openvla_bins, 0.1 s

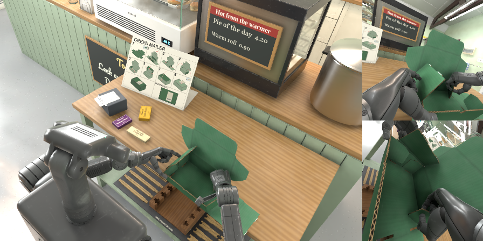R 155 276 1244, 17 48 86, -24 -83 51, 0, tips 16 34 107, 20 48 107, 7 46 62, -10 43 56, -22 42 50. L -39 191 1250, 80 59 12, -52 77 -37, 65, tips 18 9 122, 14 -99 125, 7 -44 75, -10 -40 66, -21 -39 59. Base. Camera 1896, 5 -72 -70

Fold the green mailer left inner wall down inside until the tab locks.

128 128 128 128 128 128 1 128 128 128 128 128 128 128 128 128 128 128 128 128 128 128 129 129 128 130 129 137 170 127 128 128 128 129 129 128 128 128 128 128 128 128 128 128 128 128 128
